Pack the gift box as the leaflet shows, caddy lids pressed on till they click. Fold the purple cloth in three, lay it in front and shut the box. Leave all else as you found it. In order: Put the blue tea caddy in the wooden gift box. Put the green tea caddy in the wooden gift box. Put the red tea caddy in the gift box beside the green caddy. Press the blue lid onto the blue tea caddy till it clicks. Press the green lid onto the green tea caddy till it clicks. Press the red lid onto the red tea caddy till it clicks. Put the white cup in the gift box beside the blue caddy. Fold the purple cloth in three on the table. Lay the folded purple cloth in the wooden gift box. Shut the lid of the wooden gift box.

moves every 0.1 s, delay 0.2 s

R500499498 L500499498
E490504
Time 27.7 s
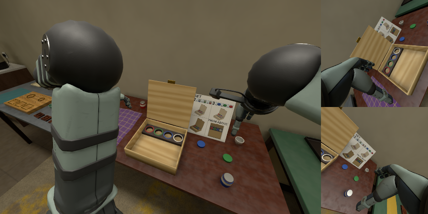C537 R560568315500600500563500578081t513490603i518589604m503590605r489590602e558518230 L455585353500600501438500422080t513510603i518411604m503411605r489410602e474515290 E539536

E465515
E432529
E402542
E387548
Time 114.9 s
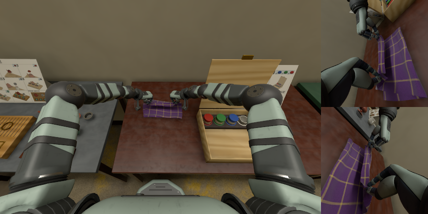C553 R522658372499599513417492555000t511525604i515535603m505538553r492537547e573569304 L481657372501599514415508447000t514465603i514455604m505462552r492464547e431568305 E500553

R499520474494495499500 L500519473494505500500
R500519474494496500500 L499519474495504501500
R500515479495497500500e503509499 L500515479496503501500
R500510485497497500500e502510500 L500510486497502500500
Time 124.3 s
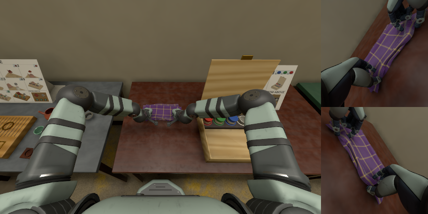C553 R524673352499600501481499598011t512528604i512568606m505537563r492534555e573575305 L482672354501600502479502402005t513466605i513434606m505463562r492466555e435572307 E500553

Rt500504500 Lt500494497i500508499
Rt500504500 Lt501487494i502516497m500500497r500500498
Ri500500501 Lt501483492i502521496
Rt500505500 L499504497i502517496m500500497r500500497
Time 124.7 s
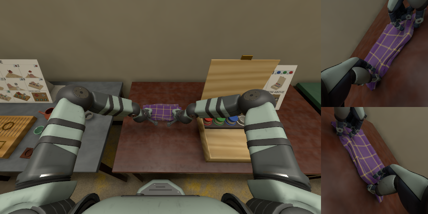C553 R524673352499600501481499598009t512531605i513568605m505537563r492534555e573575305 L482672354501600501479502402001t513462605i512433606m505463562r492466555e434572308 E500553

Rt500506499 Lt501490496m500500497
Rt500507499 Lr500500498
Rt500509499 Lm500500497r500500498
Ri500497499 Lr500500498
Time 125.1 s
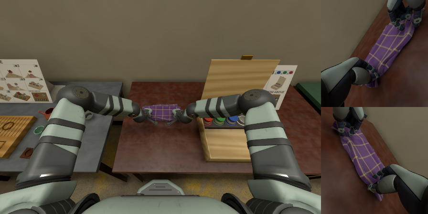C553 R524673351499600500481500598008t512532606i513568606m505537563r492534555e573575305 L482672354501600501479501402000t513454602i513442604m505463558r492466552e435572308 E500553

Rt501513495i501490499m500500498r500500499 Lm500500497r500500498
Rt502521492i502482497m500500497r500500497 Lr500500498
Rt503523491i502482496 Lr500499498
R501505497i501485497m500500497r500500498 Lm500500498
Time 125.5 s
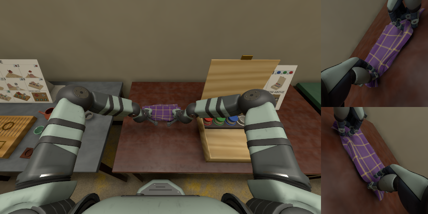C553 R524673352500600500481500598000t513540604i513563605m505537561r492534555e573575305 L482672354501600501479501402000t514454602i513442604m505462556r492466550e435572308 E500553

Rr500500498 Lm500500498r500499499
Rm500500497r500500498 Lm500500498r500499499
Rr500500498 Lm500500498
R502497497r500500498 L499496498
R502485496m500500497r500500498 L499483498
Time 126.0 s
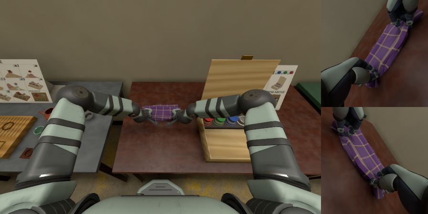C553 R524673352499600501481498598000t513546603i513560605m505538559r492534551e573575305 L482672353501600501479501402000t514454602i513442604m505462554r492465548e435572307 E500553

R501473498r500501498 L500472499
R500469498i502486496 L500470498
R500474498m500500498r500501499 L500475498
R499482498m500500498r500501499 L500482499
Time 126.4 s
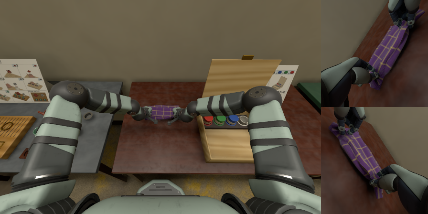C553 R524667350500600500481500598000t513546603i513559605m505538557r492534549e574570303 L482666352500600500479500402000t514454602i513442604m505462553r492464547e433566305 E500553

R500490500m500500498 L500490499
R500496500m500500498r500501499 L500496499
hold
hold
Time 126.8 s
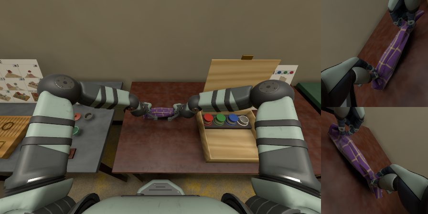C553 R524659350500600500481500598000t513545603i513559605m505539555r492535547e576564303 L482658353500600500479500402000t514454602i513442604m505462553r492464547e432560305 E500553

R500497499 L500497499
R500485500e503495498 L502484500
R501470502e506486495 L504470501
R505461502m500499499 L508461500
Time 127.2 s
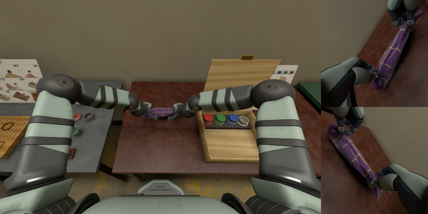C553 R524659350500600500481500598000t513545603i513559605m505539554r492536547e576563302 L482658352500600500479500402000t514454602i513442604m505462553r492464547e432560304 E500553

R509457501 L513458498e504478493
R515457499 L519458496e509480494
R521458497m500499498 L524459495
R529460495 L529462493
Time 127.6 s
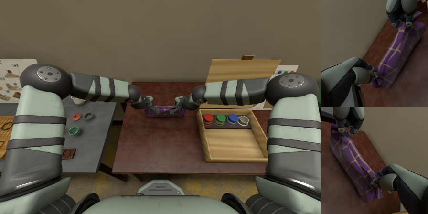C553 R526643352500600500481500598000t513545603i513559605m505539554r492536547e580554298 L485642353500600500479500402000t514454602i513442604m505462553r492464547e433550301 E500553

R535463492 L533466492
R537467490 L536469490
R536472490 L536472490
R530477491 L531477491
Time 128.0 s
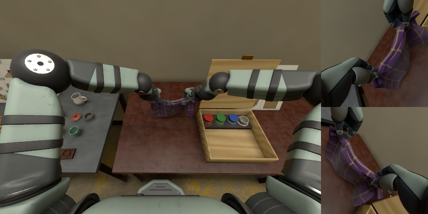C553 R538626350500600500481500598000t513545603i513559605m505538553r492536547e591545288 L497626350500600500479500402000t514454602i513442604m505462553r492464547e441541298 E500553

R524482493e518501482 L524482492
R516487495500500499500e513503488 L516487495
R510491497 L510491497
R504495498 L504496498
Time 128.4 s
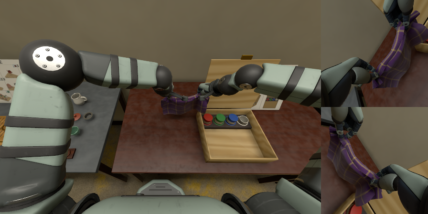C553 R551616347499600500481500598000t513545603i513559605m505538553r492536547e601543277 L511616347500600500479500402000t514454602i513442604m505462553r492464547e451536295 E500553

hold
L498499498
R499499499
hold
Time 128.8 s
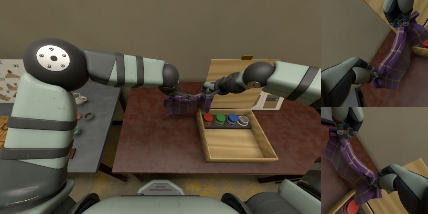C553 R554614346500600500481500598000t513545603i513559605m505538553r492536547e604543274 L514613346500600500479500402000t514454602i513442604m505462553r492464547e454535294 E500553

hold
R499498499
R498498499 L498500499
hold
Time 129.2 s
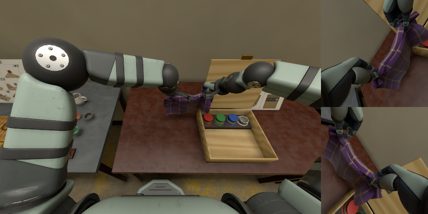C553 R555614346500600500481500598000t513545603i513559605m505538553r492536547e604543274 L514613346500600500479500402000t514454602i513442604m505462553r492464547e454535294 E500553

hold
hold
hold
hold
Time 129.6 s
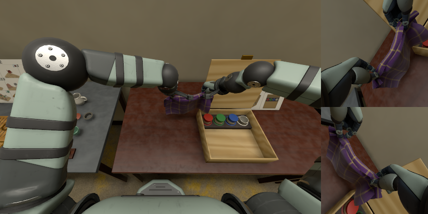C553 R554613346500600500481500598000t513545603i513559605m505538553r492536547e604543274 L514613346500600500479500402000t514454602i513442604m505462553r492464547e453535294 E500553

hold
hold
hold
hold
L499499499
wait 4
B499496500
B496487500
B493477499
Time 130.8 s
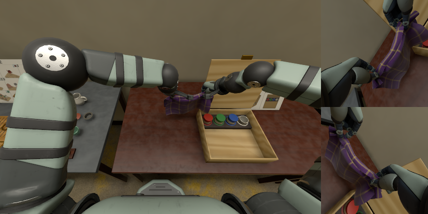C553 R554613346500600500481500598000t513545603i513559605m505538553r492536547e604543274 L514613346500600500479500402000t514454602i513442604m505462553r492464547e453535294 E500553

B491467499
B489459499
B486452498
B484447498
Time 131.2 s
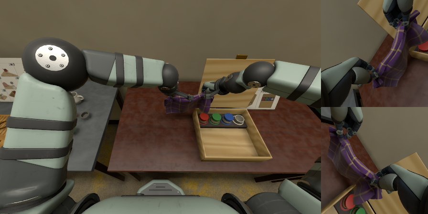C553 R555613345501600500481500598000t513545603i513559605m505538553r492536547e606543274 L515613346501600500479500402000t514454602i513442604m505462553r492464547e455534294 E500553

B484445499
B484444499
B484445498
B485448498
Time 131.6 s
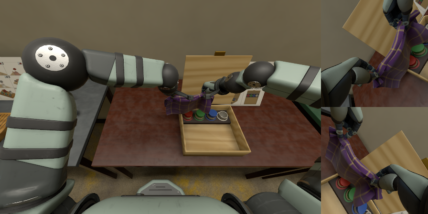C553 R554613346500600500481500598000t513545603i513559605m505538553r492536547e604543274 L514613346500600500479500402000t514454602i513442604m505462553r492464547e454535294 E500553

B487454498
B489460499
B491468499
B493477499
